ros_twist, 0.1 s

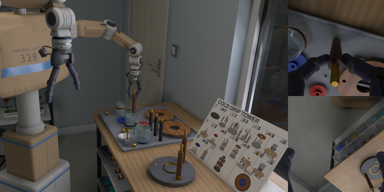R 366 -183 397, 0 0 -100, 0 100 0, 126, tips 0 -74 146, 0 74 147. L 258 626 120, 0 0 -100, 44 90 0, 15, tips 0 15 145, 0 -16 146. Base. Camera 925 -863 687, -35 88 -33, 92 39 5

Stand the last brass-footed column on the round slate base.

right_twist: {linear: {x: 0.000, y: 0.000, z: 0.000}, angular: {x: 0.00, y: 0.00, z: 0.00}}
right_gripper: {position: 0.126}
right_thumb: {thumb_x: 0.000, thumb_y: 0.000, thumb_z: 0.000}
right_index: {index_x: 0.000, index_y: 0.000, index_z: 0.000}
left_twist: {linear: {x: 0.012, y: -0.007, z: 0.119}, angular: {x: 0.00, y: 0.00, z: 0.00}}
left_gripper: {position: 0.000}
left_thumb: {thumb_x: 0.000, thumb_y: 0.000, thumb_z: 0.000}
left_index: {index_x: 0.000, index_y: 0.000, index_z: 0.000}
cmd_vel: {linear: {x: 0.000, y: 0.000}, angular: {z: 0.00}}
